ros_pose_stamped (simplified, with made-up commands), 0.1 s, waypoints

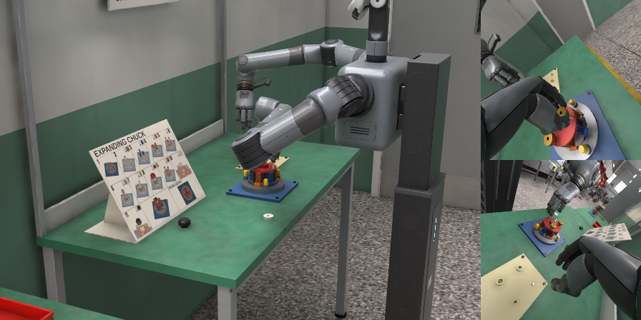R 609 -239 171, 0 0 -100, -35 94 0, 28, tips 17 25 123, 26 69 125, 6 70 124, -13 40 66. L 404 -41 134, 4 -1 -100, -27 96 -2, 17, tips 16 -29 124, 25 -62 124, 6 -63 126, -13 -42 57. Base. Camera -497 1934 813, 44 -84 -31, -89 -46 0
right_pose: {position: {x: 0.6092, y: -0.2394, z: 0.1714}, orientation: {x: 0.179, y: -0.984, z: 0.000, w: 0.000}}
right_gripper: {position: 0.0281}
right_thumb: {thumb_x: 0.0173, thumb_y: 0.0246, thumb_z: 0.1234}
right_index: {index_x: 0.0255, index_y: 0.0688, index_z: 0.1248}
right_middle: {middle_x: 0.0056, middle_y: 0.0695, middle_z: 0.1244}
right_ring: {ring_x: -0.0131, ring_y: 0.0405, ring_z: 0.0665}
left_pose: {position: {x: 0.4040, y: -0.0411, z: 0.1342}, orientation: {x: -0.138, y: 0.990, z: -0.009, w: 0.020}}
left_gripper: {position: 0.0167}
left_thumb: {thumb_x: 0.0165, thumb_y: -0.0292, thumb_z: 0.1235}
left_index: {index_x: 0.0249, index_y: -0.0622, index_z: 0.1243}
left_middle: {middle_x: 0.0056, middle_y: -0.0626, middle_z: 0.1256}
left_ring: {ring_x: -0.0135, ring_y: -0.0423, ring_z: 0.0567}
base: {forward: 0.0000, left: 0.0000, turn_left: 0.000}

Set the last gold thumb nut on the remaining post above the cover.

right_pose: {position: {x: 0.6090, y: -0.2391, z: 0.1717}, orientation: {x: 0.179, y: -0.984, z: 0.000, w: 0.000}}
right_gripper: {position: 0.0282}
right_thumb: {thumb_x: 0.0176, thumb_y: 0.0248, thumb_z: 0.1232}
right_index: {index_x: 0.0260, index_y: 0.0694, index_z: 0.1248}
right_middle: {middle_x: 0.0056, middle_y: 0.0698, middle_z: 0.1242}
right_ring: {ring_x: -0.0133, ring_y: 0.0405, ring_z: 0.0666}
left_pose: {position: {x: 0.4037, y: -0.0413, z: 0.1348}, orientation: {x: -0.138, y: 0.990, z: -0.009, w: 0.020}}
left_gripper: {position: 0.0012}
left_thumb: {thumb_x: 0.0176, thumb_y: -0.0418, thumb_z: 0.1203}
left_index: {index_x: 0.0249, index_y: -0.0562, index_z: 0.1224}
left_middle: {middle_x: 0.0056, middle_y: -0.0547, middle_z: 0.1226}
left_ring: {ring_x: -0.0133, ring_y: -0.0415, ring_z: 0.0577}
